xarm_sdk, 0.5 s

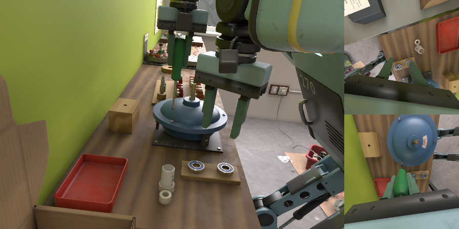R 492 51 242, 0 0 -100, -99 -16 0, 27. L 400 268 183, 1 0 -100, 87 -50 1, 45. Base. Camera 484 689 387, 1 -91 -42, -99 -5 9
right.set_servo_cartesian([492.1, 51.2, 241.7, -179.8, 0.2, -80.7])
right.set_gripper_position(207)
left.set_servo_cartesian([400.5, 267.9, 183.2, 179.2, -0.2, 59.9])
left.set_gripper_position(345)
base.move(0.0, 0.0, 0.0)

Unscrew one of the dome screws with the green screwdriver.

right.set_servo_cartesian([490.9, 51.5, 209.8, -179.8, 0.2, -80.1])
right.set_gripper_position(0)
left.set_servo_cartesian([400.7, 267.9, 183.2, 179.2, -0.2, 59.8])
